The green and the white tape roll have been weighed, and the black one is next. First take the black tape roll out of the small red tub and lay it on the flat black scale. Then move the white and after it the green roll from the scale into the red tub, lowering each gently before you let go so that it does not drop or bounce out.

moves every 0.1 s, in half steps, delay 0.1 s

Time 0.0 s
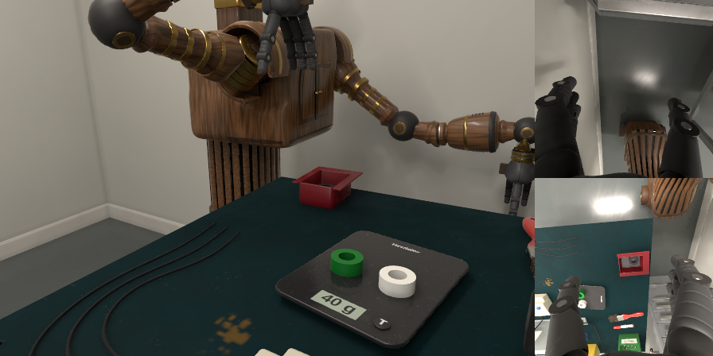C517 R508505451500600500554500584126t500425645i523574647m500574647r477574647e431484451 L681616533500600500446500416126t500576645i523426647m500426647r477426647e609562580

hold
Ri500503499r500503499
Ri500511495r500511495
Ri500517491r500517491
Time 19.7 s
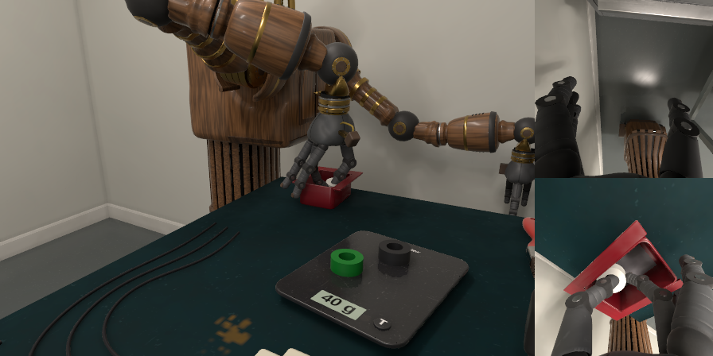C517 R530566447497600508406500465005t500485645i523583643m500508647r477587642e452475442 L681617533500600500446500416126t500576645i523426647m500426647r477426647e609562580

R499508504
R498506506
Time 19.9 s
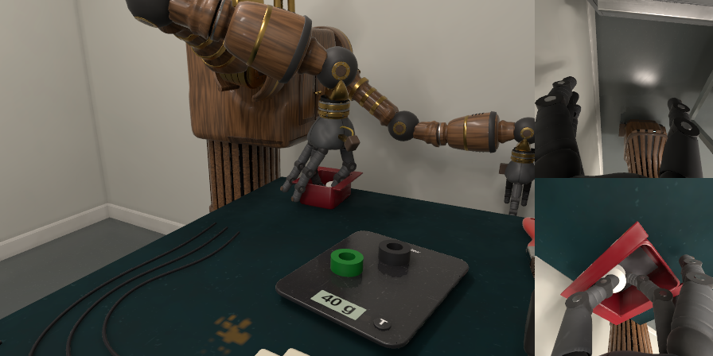C517 R530566447497600508406500465005t500485645i523583643m500508647r477587642e452476442 L681617533500600500446500416126t500576645i523426647m500426647r477426647e609562580

Rt500504499i500501499m500494498r500505496
Ri500503498r500507495
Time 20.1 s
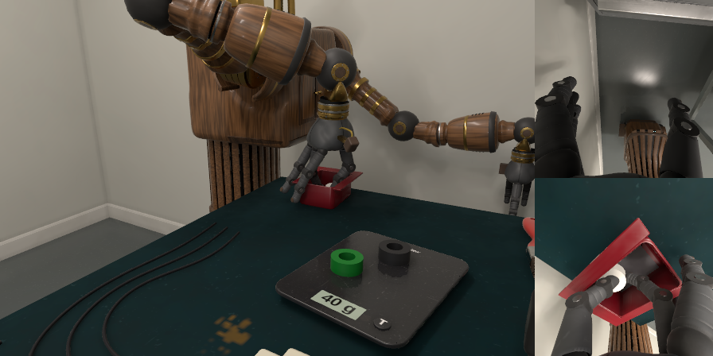C517 R530567447497600508406500465005t500485645i523583643m500508647r477587641e452477442 L681617533500600500446500416126t500576645i523426647m500426647r477426647e609562580

Ri500504498
Ri500504498r500507495
Rt500503499i500502499m500495498r500504497
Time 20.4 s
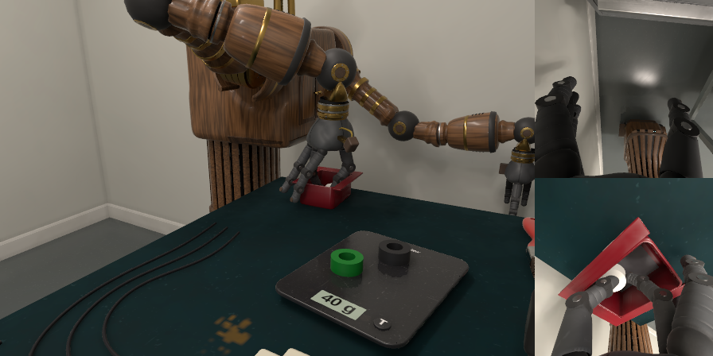C517 R530567448497600508406500465006t500485645i523587641m500509647r477590639e452477442 L681617533500600500446500416126t500576645i523426647m500426647r477426647e609562580

Rt500501500i500499501m500498500r500501500
Rt500499500i500497501m500501500r500498501
Rt500498500m500502500
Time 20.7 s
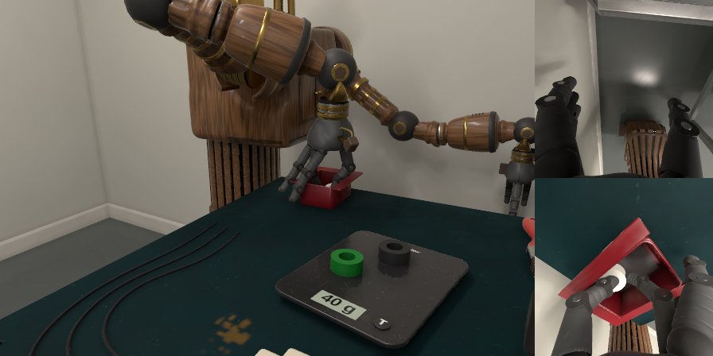C517 R530567448497600508406500465007t500485645i523587641m500509647r477589640e452477442 L681617533500600500446500416126t500576645i523426647m500426647r477426647e609562580

Rt500496500m500503500
Rt500496500m500504500
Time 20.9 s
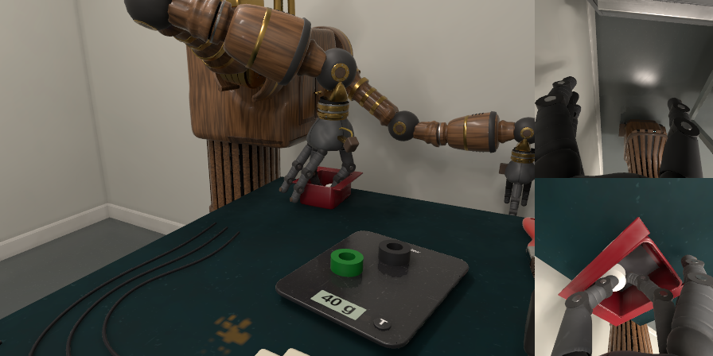C517 R530567447497600508406500465009t500484645i523584642m500510647r477588641e452477442 L681617533500600500446500416126t500576645i523426647m500426647r477426647e609562580

Rt500496500
Rt500496500
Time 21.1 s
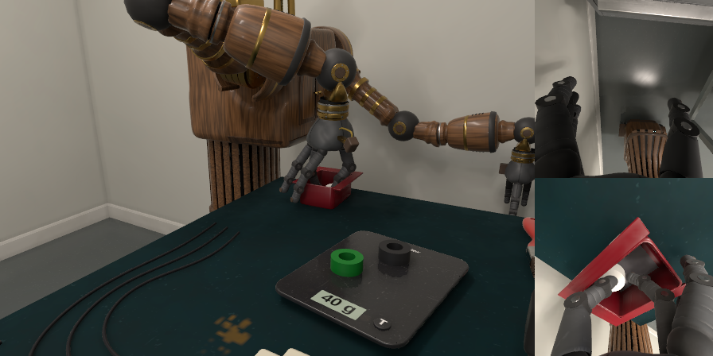C517 R530567447497600508406500465013t500482645i523584642m500513647r477588641e451477442 L681616533500600500446500416126t500576645i523426647m500426647r477426647e609562580

hold
Rt500497500
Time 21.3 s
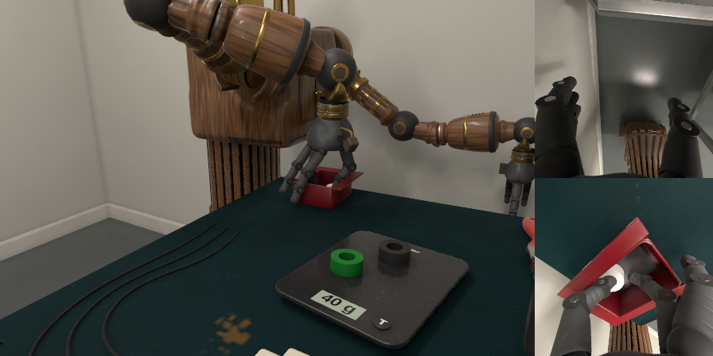C517 R530567447497600508406500465015t500481645i523584642m500513647r477588640e451477442 L681616533500600500446500416126t500576645i523426647m500426647r477426647e609562580

hold
hold
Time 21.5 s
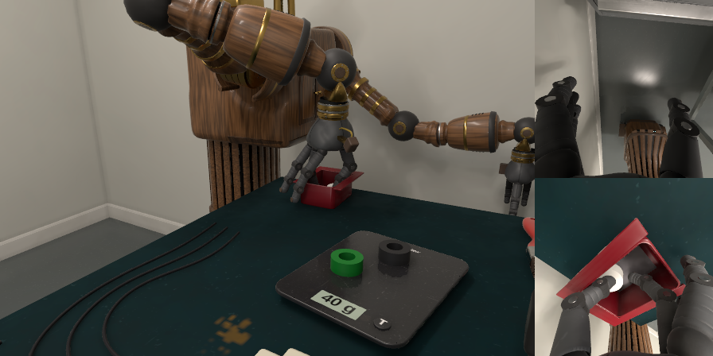C517 R530567447497600508406500465016t500480645i523584642m500514647r477588640e451477442 L681616533500600500446500416126t500576645i523426647m500426647r477426647e609562580

R500484500
R500464500
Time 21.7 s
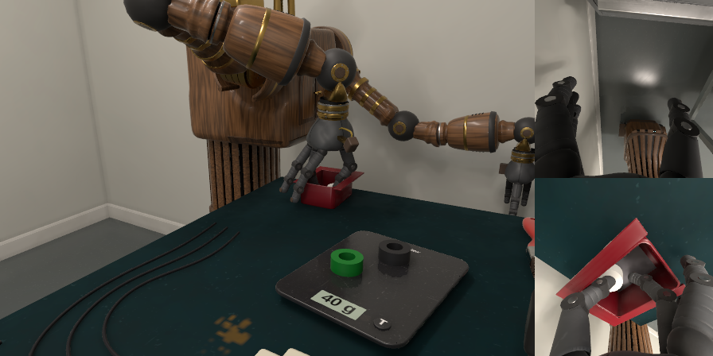C517 R530564447497600508406500465017t500479645i523584642m500514647r477588640e451477442 L681617533500600500446500416126t500576645i523426647m500426647r477426647e609562580

R500450500t500501500i500505498m500502499r500504498
R499444497t500504500i500510494r500508494
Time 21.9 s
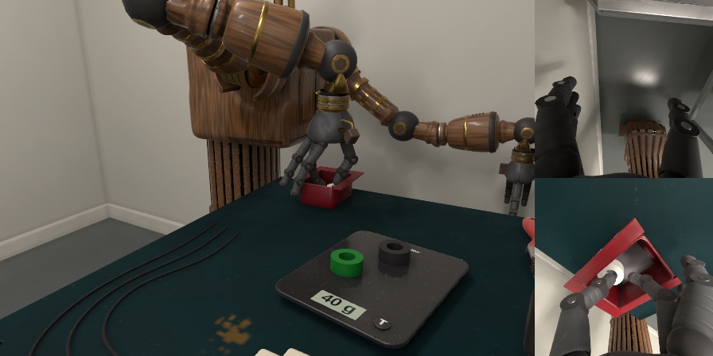C517 R530560447497600508406500465017t500479645i523585641m500514647r477588640e450475443 L681617533500600500446500416126t500576645i523426647m500426647r477426647e609562580

R497450484499492502500i500512492r500511492
R498462466499482502500i500512491m500501500r500509493
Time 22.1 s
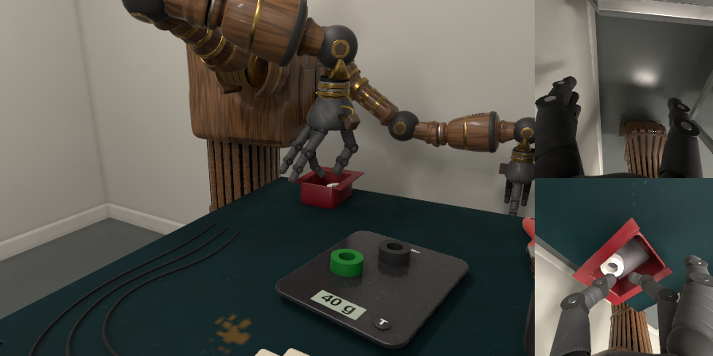C517 R530553445496600507408499461016t500482645i523594636m500515646r477596635e449472445 L681616533500600500446500416126t500576645i523426647m500426647r477426647e609562580

R500476448499474502500i500510493r500508494
R498486434499468502500i500507495
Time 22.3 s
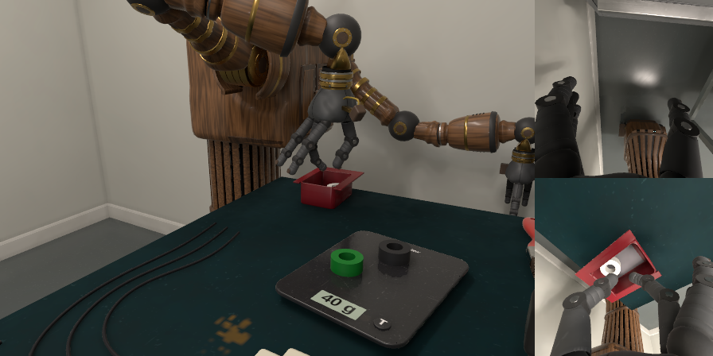C517 R530552440495600507411499454015t500482645i523599632m500515646r477599632e451469445 L682617533500600500446500416126t500576645i523426647m500426647r477426647e610562580

R494490427499462502500r500503497 L497498503
R494492418497460501500i500501499 L499498497
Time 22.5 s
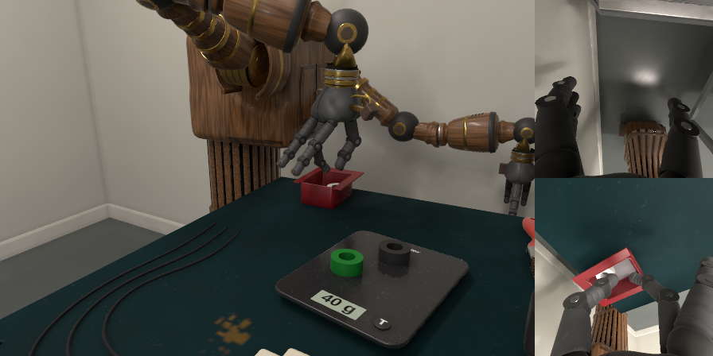C517 R530550432494600506419499441015t500483645i523602630m500515646r477601631e453467445 L681616534500600500446500416126t500576645i523426647m500426647r477426647e609562581

R496496413497460501500r500503498 L500500494
R497498411497462501500i500501499r500503497 L502500494
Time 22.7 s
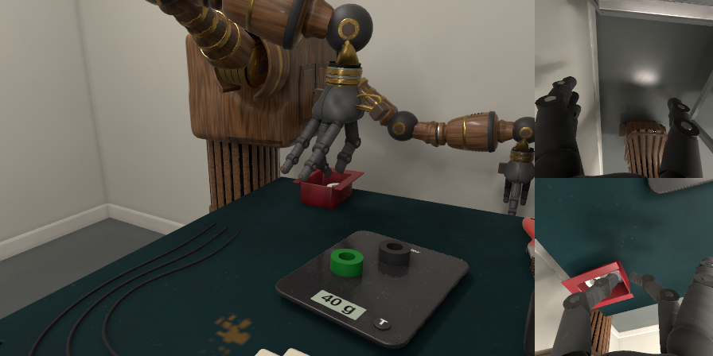C517 R529550420492600504432498427015t500483645i523600631m500515646r477601631e456465445 L681617533500600500446500416126t500576645i523426647m500426647r477426647e609562580

R496500413497462501500i500503497
R496500413497462501500
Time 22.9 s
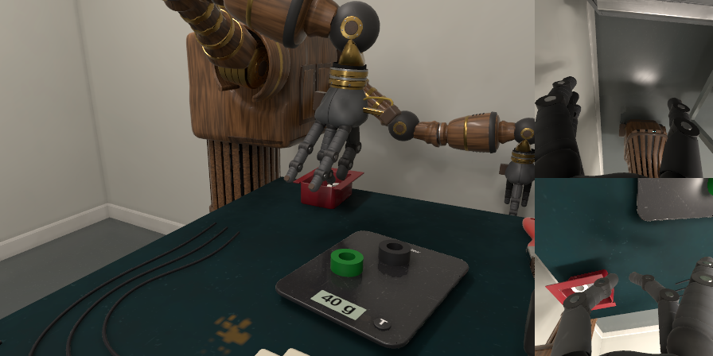C517 R528550412491600503440497420015t500483645i523600631m500515646r477602630e460464445 L681617533500600500445500416126t500576645i523426647m500426647r477426647e609561580

R498500413497464501500i500503497
R502502413496464501500 L501502503
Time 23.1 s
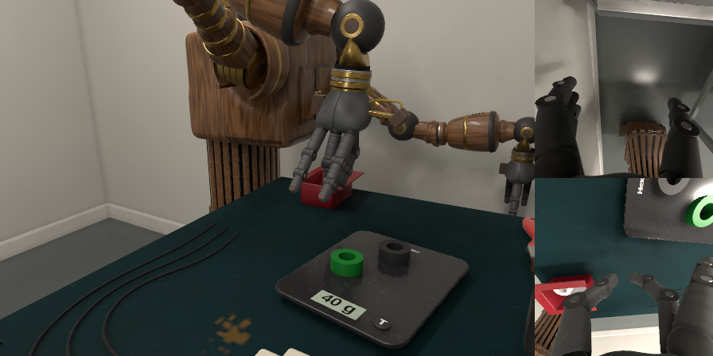C517 R528550403491600501451497413015t500483645i523601631m500515646r477603629e465462444 L681616533500600500446500416126t500576645i523426647m500426647r477426647e609561580

R501504410496466501500
R499504410497470501500
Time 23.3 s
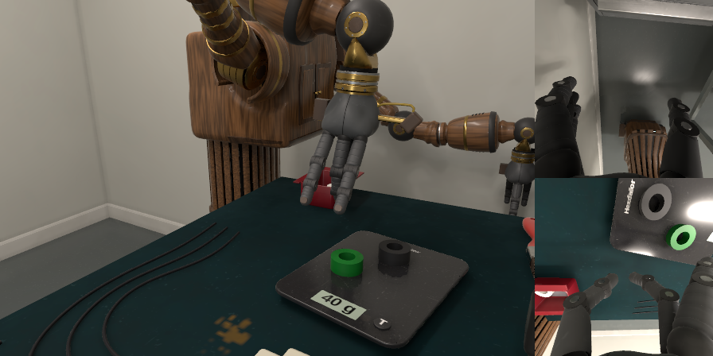C517 R528551392490600499463496407015t500483645i523601631m500515646r477603629e471462443 L681617533500600500446500416126t500576645i523426647m500426647r477426647e609562580

R499506418498476499500 L500498500
R499506430498482499500
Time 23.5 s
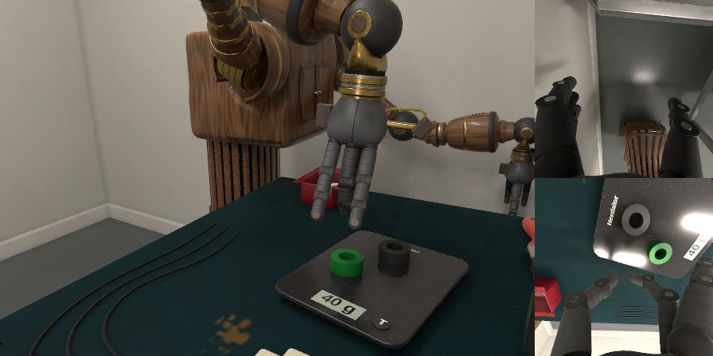C517 R528552383490600498472496404015t500483645i523600631m500515646r477603629e478463442 L681617533500600500446500416126t500576645i523426647m500426647r477426647e609561580

R498504447498488499500
R497504461
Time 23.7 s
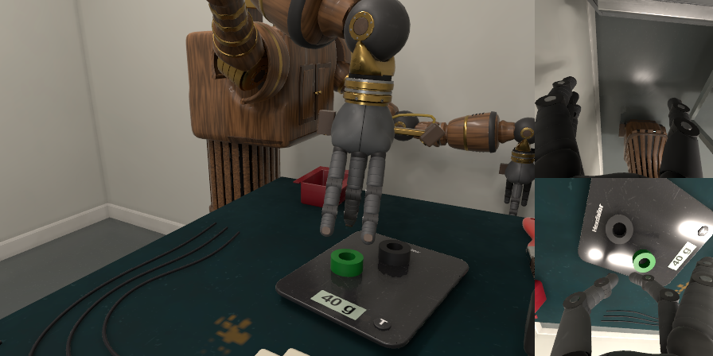C517 R528552377491600498477496403015t500483645i523600631m500515646r477603629e482464440 L681617533500600500446500416126t500576645i523426647m500426647r477426647e609561580

R498502480
hold
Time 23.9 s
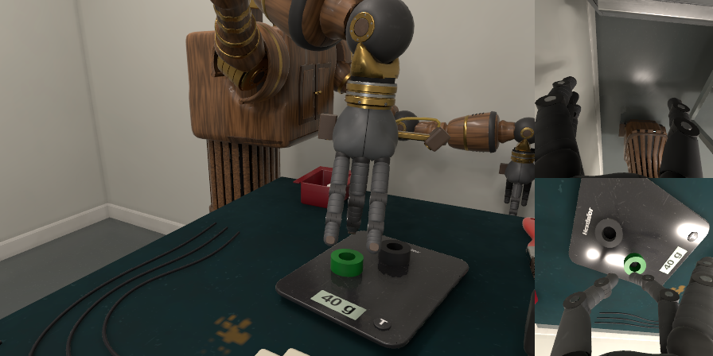C517 R528553374491600497478495403015t500483645i523600631m500515646r477603629e484465440 L681617533500600500446500416126t500576645i523426647m500426647r477426647e609561580

hold
R497498501 L497498501
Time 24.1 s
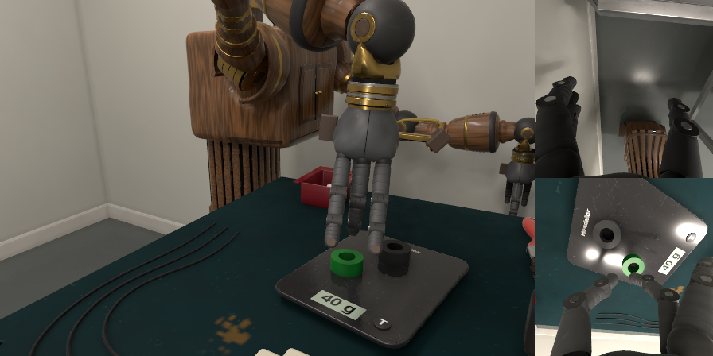C517 R528553374491600497478495403015t500483645i523600631m500515646r477603629e484465440 L681617533500600500446500416126t500576645i523426647m500426647r477426647e609561580

hold
hold
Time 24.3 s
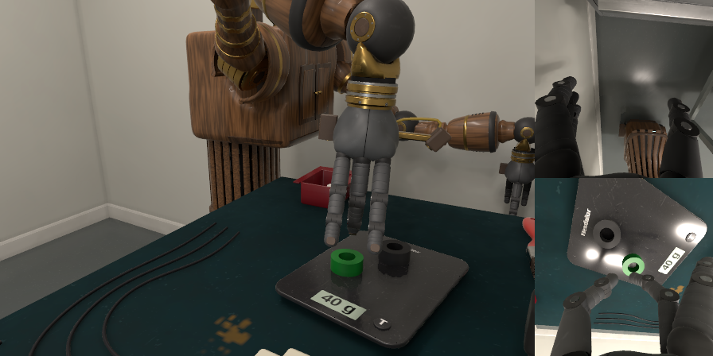C517 R528552374491600497477495403015t500483645i523600631m500515646r477603629e484465440 L681616533500600500446500416126t500576645i523426647m500426647r477426647e609562580

L500500500
hold
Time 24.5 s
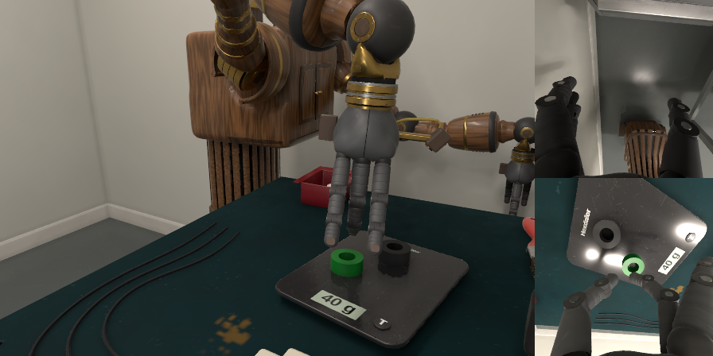C517 R528553374491600497477495403015t500483645i523600631m500515646r477603629e484465440 L681617533500600500446500416126t500576645i523426647m500426647r477426647e609562580

R497508501
R493522502
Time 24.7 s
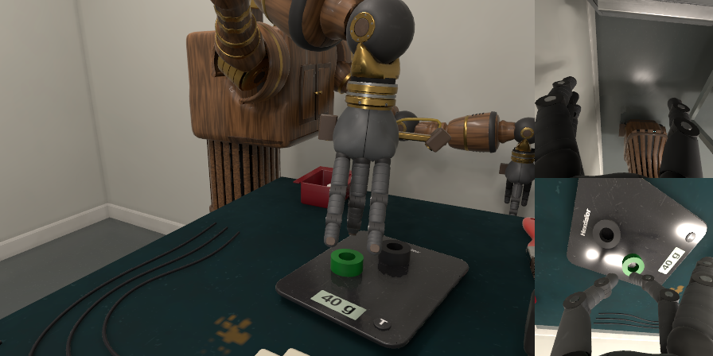C517 R528553374491600497477495403015t500483645i523600631m500515646r477603629e484465440 L682616533500600500446500416126t500576645i523426647m500426647r477426647e610562580

R489532501
R492534500
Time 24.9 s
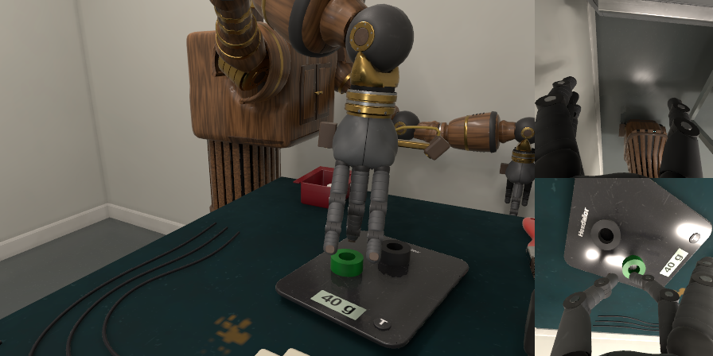C517 R527557374491600497477495403015t500483645i523600631m500515646r477603629e484467439 L682617533500600500446500416126t500576645i523426647m500426647r477426647e610562580

R491530501
R497522501
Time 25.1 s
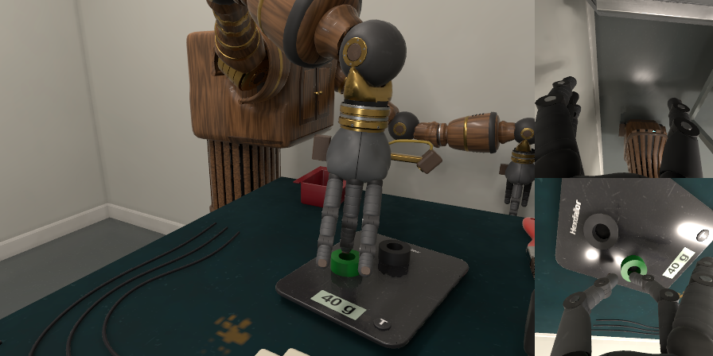C517 R525561374491600497477495403015t500483645i523600631m500515646r477603629e483468438 L681616533500600500445500416126t500576645i523426647m500426647r477426647e609562580

R506514502
R506508500 L502500501
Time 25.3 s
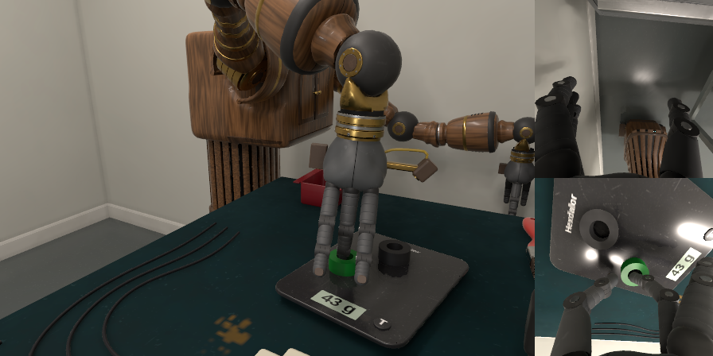C517 R526562374491600497477495403015t500483645i523600631m500515646r477603629e484469438 L681617534500600500446500416126t500576645i523426647m500426647r477426647e609562580

R504506499 L501500498
L501498498
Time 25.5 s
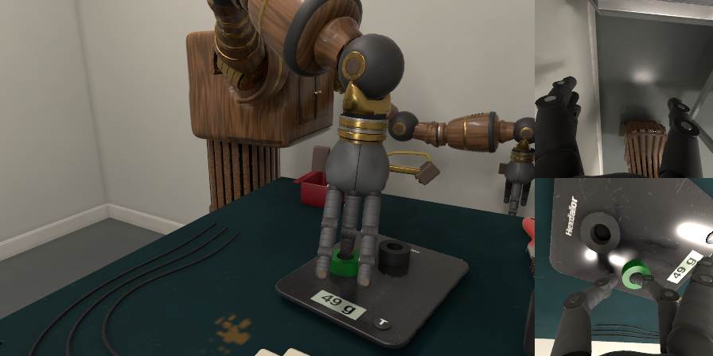C517 R526563374491600497477495403015t500483645i523600631m500515646r477603629e484469438 L681617533500600500446500416126t500576645i523426647m500426647r477426647e609562580

hold
hold
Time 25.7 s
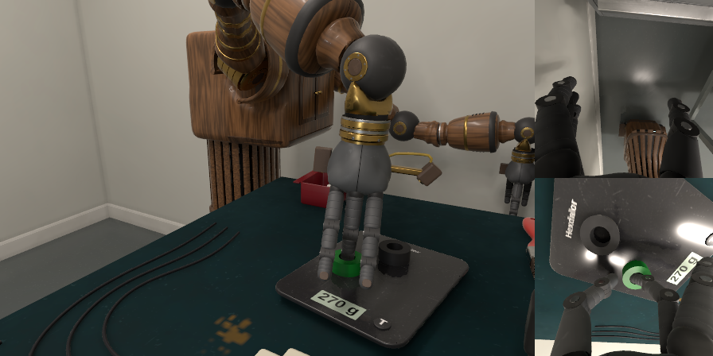C517 R527563374491600497477495403015t500483645i523600631m500515646r477603629e485469438 L682617533500600500446500416126t500576645i523426647m500426647r477426647e610562580

hold
R495500503t500504500i500502498 L495498503
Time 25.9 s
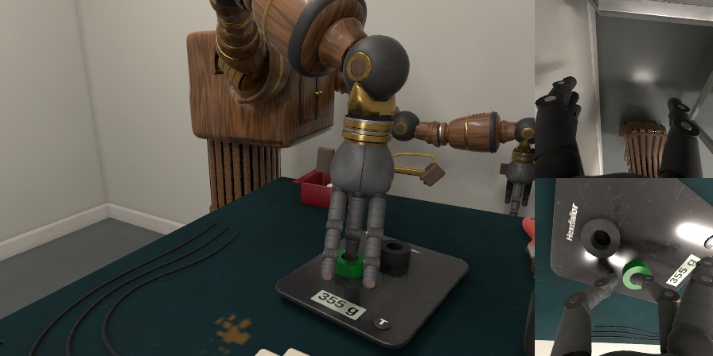C517 R528563374491600497478495403015t500483645i523600631m500515646r477603629e485469438 L682617534500600500446500416126t500576645i523426647m500426647r477426647e610562580

R492502500500500500500 L496498499
R494502498t500504500 L500500494
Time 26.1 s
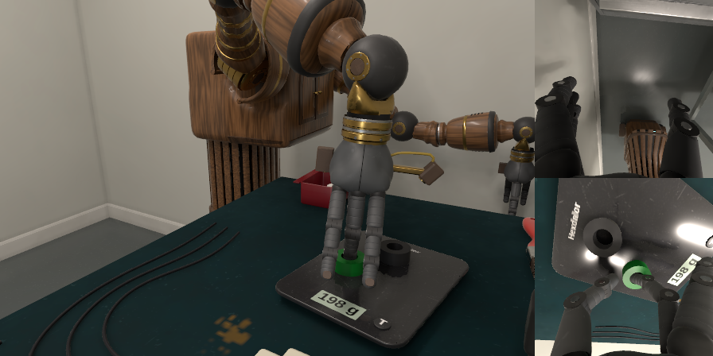C517 R527563374491600496478494403013t500485645i523600632m500515646r477603629e485469438 L681616534500600500446500416126t500576645i523426647m500426647r477426647e609562581

R496500499t500504500 L500500492
Rt500504500
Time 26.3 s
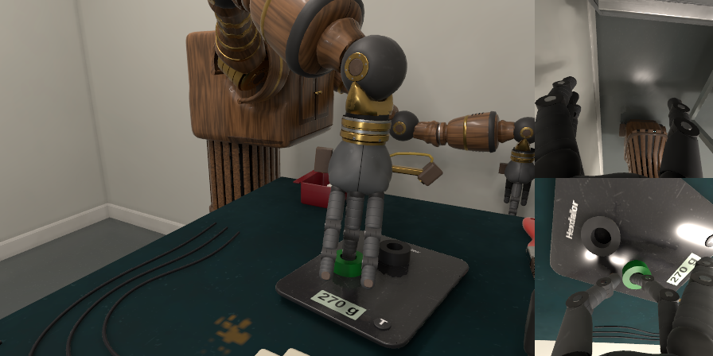C517 R527563374491599496478494403011t500487645i523600632m500515646r477603629e484469438 L681617533500600500446500416126t500576645i523426647m500426647r477426647e609561580

Rt500504500
Rt500504500
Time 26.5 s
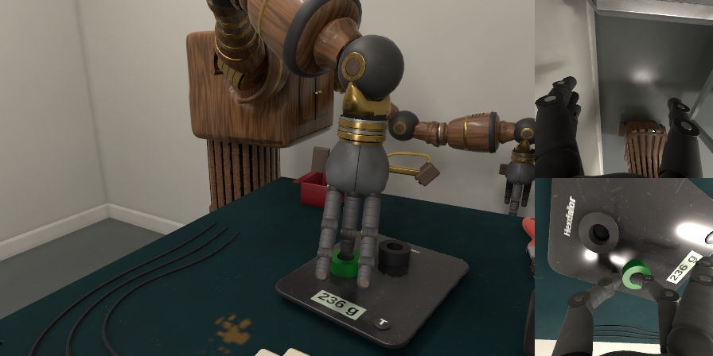C517 R525563374491600497477495403009t500489645i523600632m500515646r477603629e484469438 L681616533500600500445500416126t500576645i523426647m500426647r477426647e609561580

R504502501t500504500
R506502500t500501499m500497499r500500501 L503500505
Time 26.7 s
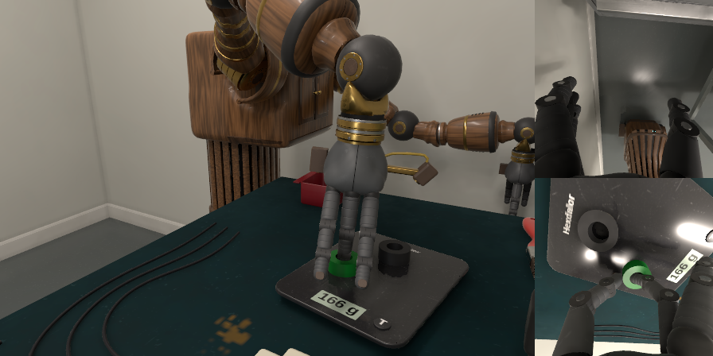C517 R526563374491600497478495403008t500490645i523600632m500516647r477603629e484469438 L681616533500600500446500416126t500576645i523426647m500426647r477426647e609561580

Rt500503498i500500499m500491497r500496504
Ri500497502m500490497r500494505
